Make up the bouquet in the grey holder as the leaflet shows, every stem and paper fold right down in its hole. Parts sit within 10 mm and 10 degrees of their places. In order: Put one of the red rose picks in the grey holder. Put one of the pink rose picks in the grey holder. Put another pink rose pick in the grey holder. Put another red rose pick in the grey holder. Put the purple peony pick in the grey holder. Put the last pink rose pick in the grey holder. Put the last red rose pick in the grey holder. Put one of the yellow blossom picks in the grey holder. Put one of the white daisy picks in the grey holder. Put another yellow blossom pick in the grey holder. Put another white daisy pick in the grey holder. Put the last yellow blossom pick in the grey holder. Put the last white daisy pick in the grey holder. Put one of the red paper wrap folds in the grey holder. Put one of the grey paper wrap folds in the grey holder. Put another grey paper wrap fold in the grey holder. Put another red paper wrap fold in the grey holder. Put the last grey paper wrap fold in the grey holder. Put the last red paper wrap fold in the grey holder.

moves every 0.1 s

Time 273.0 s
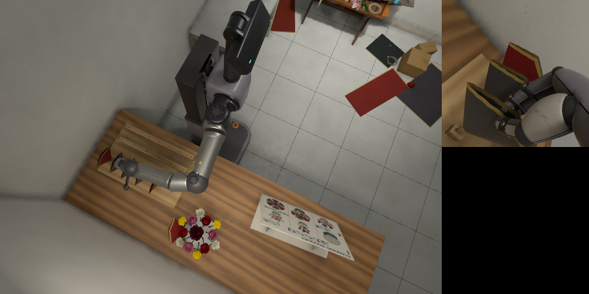C576 R386810300499600497410500544005t514528604i518546605m504544605r489542602e479748278

R501479501m501485491r501494497
R501484501i498475485
Rr501496498
Ri498474485
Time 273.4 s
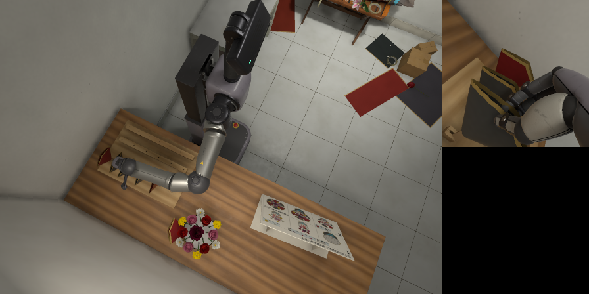C576 R386804300499600497410500544003t515529604i517547605m503543605r490540601e480748277

hold
hold
Rt502540474i498473484r500498499
hold
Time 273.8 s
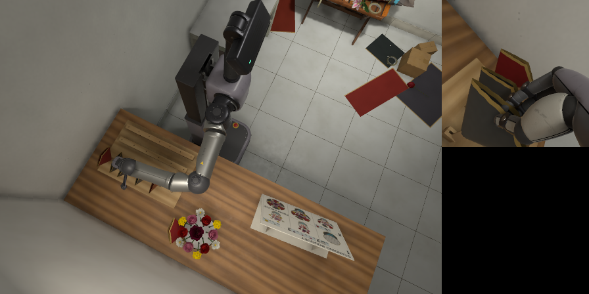C576 R386804300499600497410500544003t515529604i518547605m503543605r490540601e480748277

R502497500
R502488500
R502477501
R502464502
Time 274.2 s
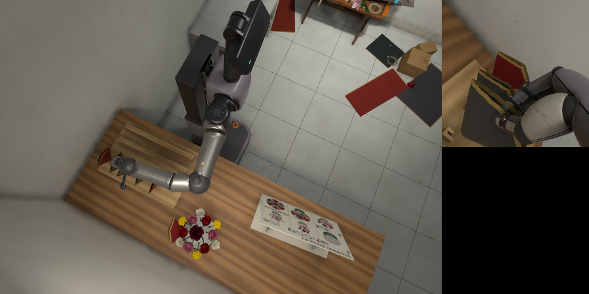C576 R386800300499600497410500544003t515529604i518547605m503543605r489540601e481748277

R503453502499500501500
R505444502496501502500
R508440500493502503500t501540474m502485491r501497499
R516446495491502504500
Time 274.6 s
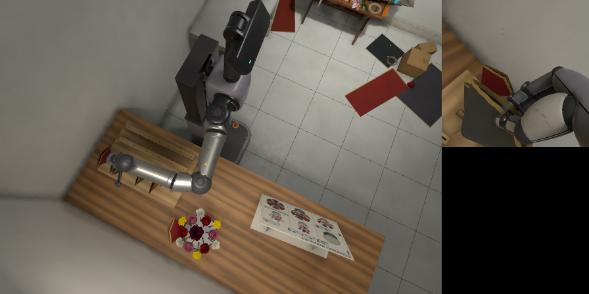C576 R387783300497600493411500545003t515529604i518547605m503543605r490540601e482747277

R525456489489503505500
R536470480485503506500
R543482473482504506500
R548493468479505506500
